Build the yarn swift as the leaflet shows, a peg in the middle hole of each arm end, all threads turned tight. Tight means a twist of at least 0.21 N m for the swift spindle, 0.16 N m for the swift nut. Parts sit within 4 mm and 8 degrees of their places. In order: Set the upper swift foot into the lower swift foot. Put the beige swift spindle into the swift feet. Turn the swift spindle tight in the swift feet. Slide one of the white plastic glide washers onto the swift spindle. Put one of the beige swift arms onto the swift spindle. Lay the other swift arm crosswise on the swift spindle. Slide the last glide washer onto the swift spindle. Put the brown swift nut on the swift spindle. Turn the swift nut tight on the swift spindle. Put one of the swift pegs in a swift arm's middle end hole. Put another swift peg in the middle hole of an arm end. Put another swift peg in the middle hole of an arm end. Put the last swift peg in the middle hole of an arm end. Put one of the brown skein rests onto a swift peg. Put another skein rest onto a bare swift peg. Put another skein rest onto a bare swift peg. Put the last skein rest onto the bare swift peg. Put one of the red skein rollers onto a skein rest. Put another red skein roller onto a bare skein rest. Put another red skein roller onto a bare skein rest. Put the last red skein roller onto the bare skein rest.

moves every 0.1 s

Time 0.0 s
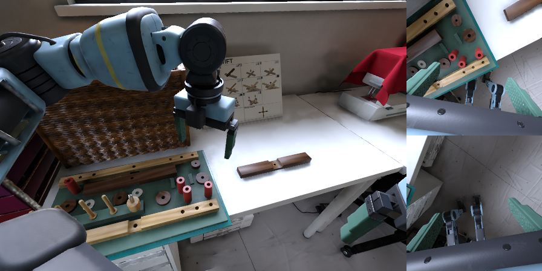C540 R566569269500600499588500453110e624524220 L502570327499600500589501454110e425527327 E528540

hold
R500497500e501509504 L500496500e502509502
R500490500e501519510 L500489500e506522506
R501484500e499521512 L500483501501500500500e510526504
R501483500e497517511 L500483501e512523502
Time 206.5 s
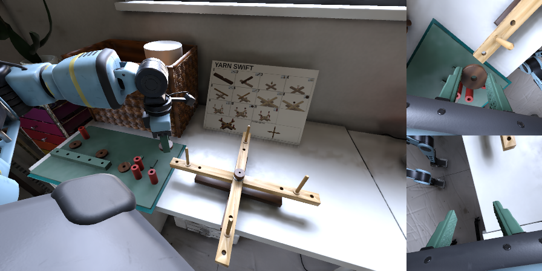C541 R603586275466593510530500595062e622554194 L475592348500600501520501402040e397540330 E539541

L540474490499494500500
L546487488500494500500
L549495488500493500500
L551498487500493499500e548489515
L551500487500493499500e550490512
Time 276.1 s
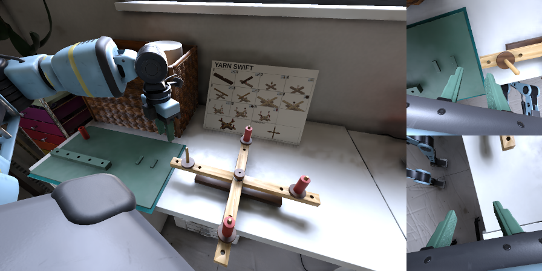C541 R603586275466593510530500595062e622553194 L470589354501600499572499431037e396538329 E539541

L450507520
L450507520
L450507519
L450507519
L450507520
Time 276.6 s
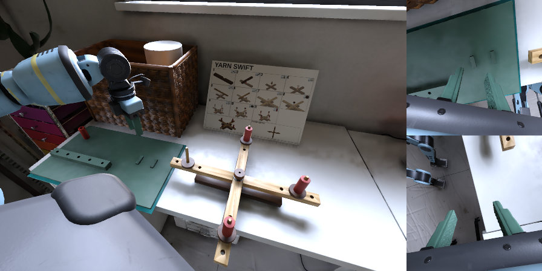C541 R603586275466593511530500595062e622553194 L442593365500600500572499430037e381545317 E539541

L450507520
Re500500499 L449508520e488509485
L450508520e490509487
L450508520e493506490
L450508519
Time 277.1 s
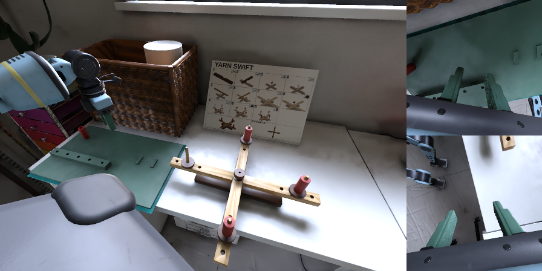C541 R603585275466593511530500595062e622553194 L414597376501600499572499430037e375548309 E539541

L449508519
L450509520501500501500
L450509520
L450509520
L454508519
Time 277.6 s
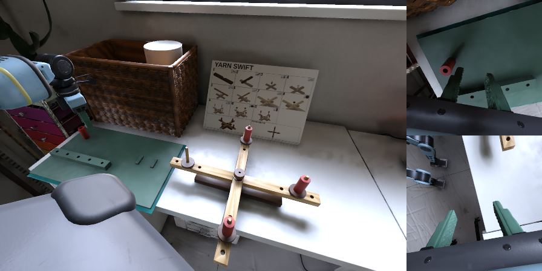C541 R603585275466593511530500595062e622553194 L386602386501600500572499430037e376548309 E539541

L461507516
L474505511
L489502506
L499500502500500501500
hold
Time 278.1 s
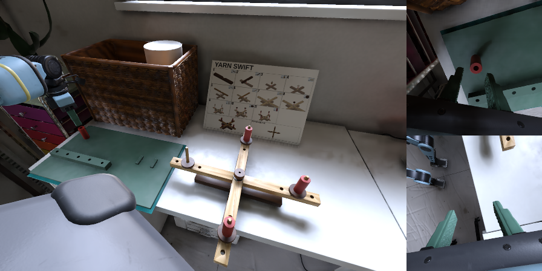C541 R603585275466593511530500595062e622553194 L375604391500600500572500430037e379546314 E539541

hold
L502512499
L503523499
L502528499
L501526499
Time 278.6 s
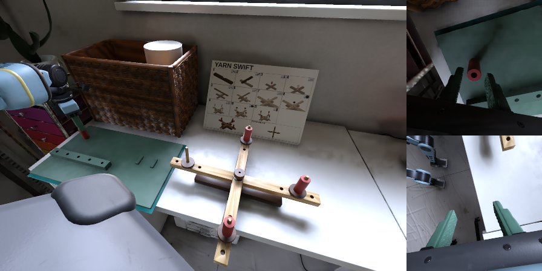C541 R603585275466593510530500595062e622553194 L375612391500600500572500430037e379547314 E539541

L500520500
L500514500
L500508500
hold
hold
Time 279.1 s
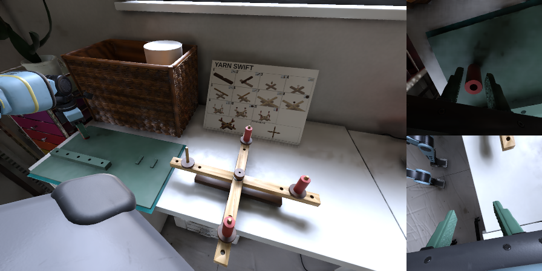C541 R603585275466593510530500595062e622553194 L375619391500600500572500430037e380547315 E539541

hold
hold
hold
L500499500
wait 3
L500500500500500500463
hold
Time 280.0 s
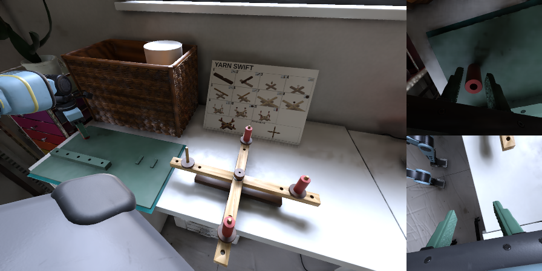C541 R603585275466593510530500595062e622553194 L375619391500600500572500430032e380547315 E539541

hold
hold
L500494500
L501483500
L510476497
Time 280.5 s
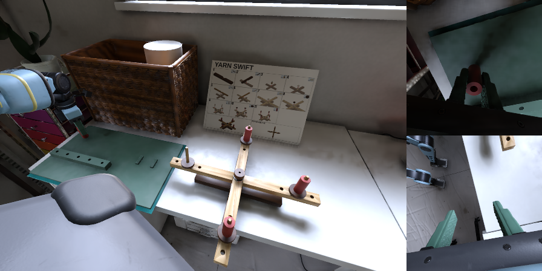C541 R603585275466593510530500595062e622553194 L376615391500600500572500430022e379547314 E539541

L525475491
L537478486
L543481484
L545483483
L546483483
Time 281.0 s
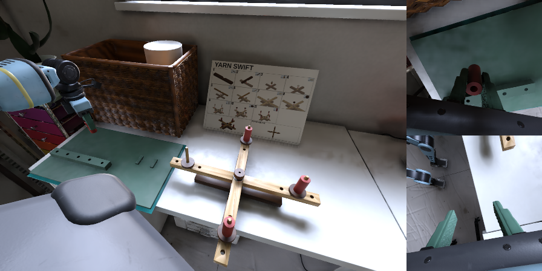C541 R603585275466593510530500595062e622553194 L395604384499600500572501430022e375547308 E539541

L547483483e501501500
L547484483e503501503
L546484482e504500505
L546485482
L547486483
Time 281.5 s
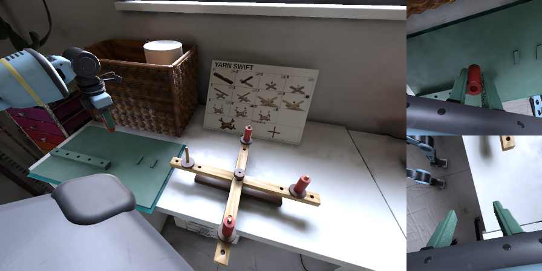C541 R603585275466593510530500595062e622553194 L420594374499600500572501430022e376546310 E539541

L547487483499500499500
L547487483
L546488482
L546489482
L547490482
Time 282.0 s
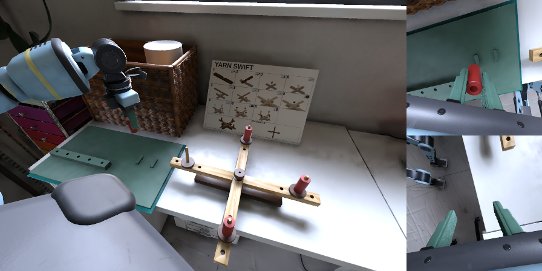C541 R603585275466593510530500595062e622553194 L446587364500600500572500431022e383543319 E539541

L548491483
Re500500499 L547492483e525489521
L547493482
L548492482500500499500
L548494482
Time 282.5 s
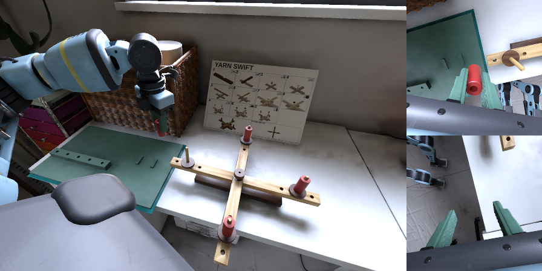C541 R603585275466593510530500595062e622553194 L472583355500600500572500431022e398539330 E539541

L548494483
L543495484
L535497486e529490511
L523498491
L511498496
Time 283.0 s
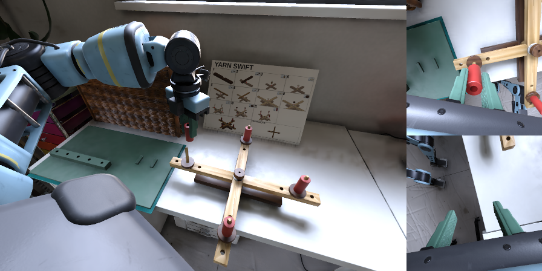C541 R603585275466593510530500595062e622553194 L492580347500600500572500431022e415534338 E539541

hold
hold
hold
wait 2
L499501500
hold
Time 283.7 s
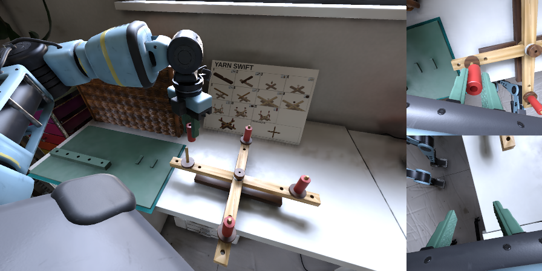C541 R603585275466593511530500595062e622553194 L493580346500600500572500431022e416534338 E539541

hold
hold
L497503496
L493506493
L491507491
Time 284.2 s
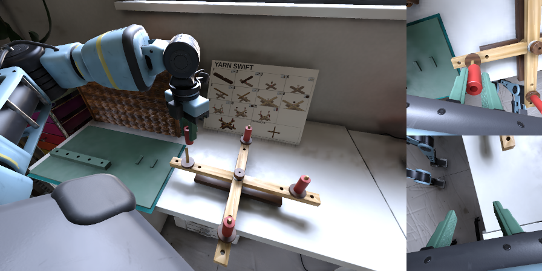C541 R603585275466593510530500595062e622553194 L491582344500600500572500430022e414534338 E539541

L491507492
L495506495
L499506499
L500507500
L500507500
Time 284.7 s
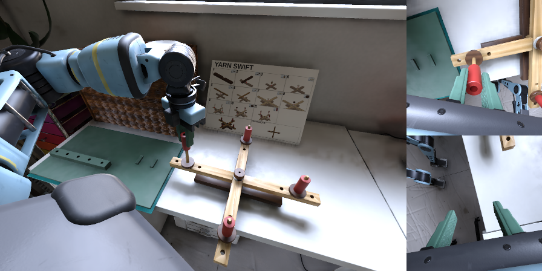C541 R603585275466593510530500595062e622553194 L489586343500600500572500430022e412536337 E539541

L500504500
L500501500
hold
hold
L500508500
L500516500
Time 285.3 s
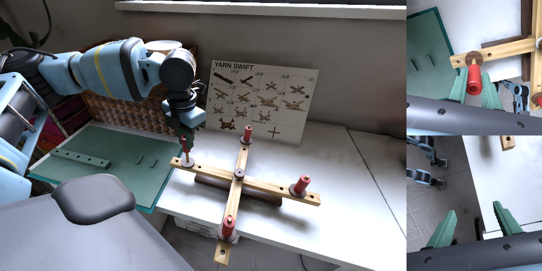C541 R603585275466593511530500595062e622553194 L489589343500600500572500431022e411537337 E539541

L500519500
L499519500
L500519500
L500518499
L500514499
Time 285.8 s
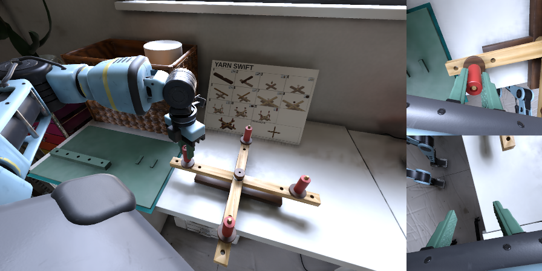C541 R603585275466593510530500595062e622553194 L489599343500600500572500431022e411541337 E539541

L500510500
L500505500
hold
hold
hold
L500500500500500500515
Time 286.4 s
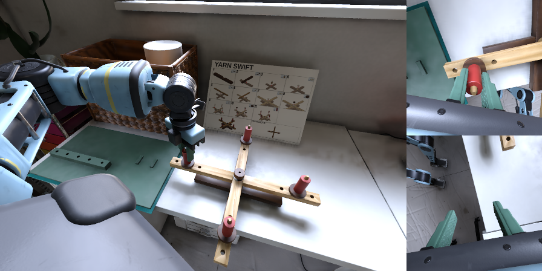C541 R603585275466593510530500595062e622553194 L489601343500600500572500431022e411542337 E539541

hold
hold
hold
L500493500
L500481500e500490500
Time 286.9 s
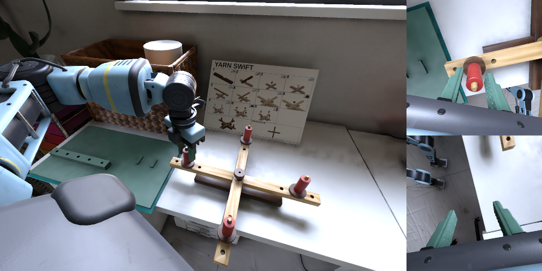C541 R603585275466593510530500595062e622553194 L489599343500600500572500431037e411541337 E539541

L498471501
L495465502
L486464504
L474468506
L466472507
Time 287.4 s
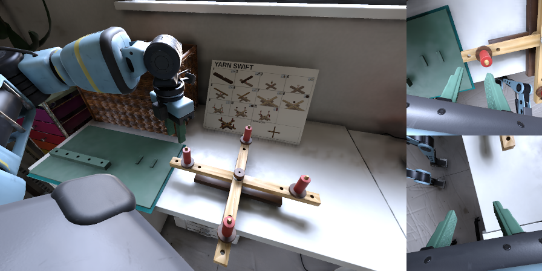C541 R603585275466593511530500595062e622553194 L481580345500600500572500431037e405536334 E539541

L463475508
L465480508
L471486507
L481491505
L492496502
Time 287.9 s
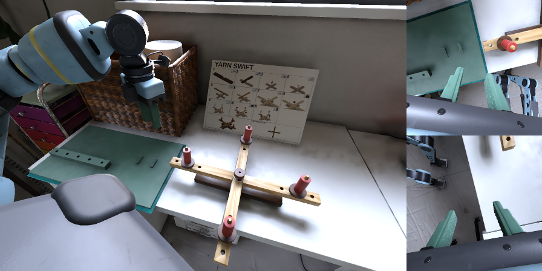C541 R603585275466593511530500595062e622553194 L466572348501600500572499430037e394538327 E539541

hold
hold
hold
hold
hold
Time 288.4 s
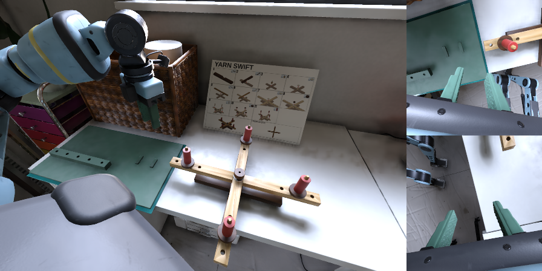C541 R603585275466593510530500595062e622553194 L466572348500600500572500430037e393538327 E539541

hold
hold
hold
hold
hold
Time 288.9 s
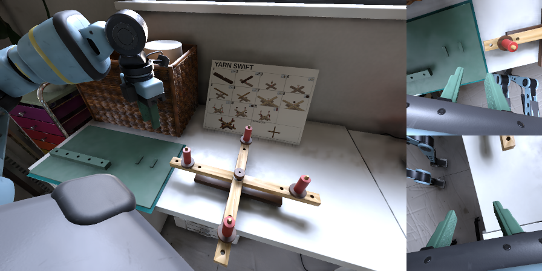C541 R603585275466593510530500595062e622553194 L466572348500600500572500430037e393538327 E539541

done
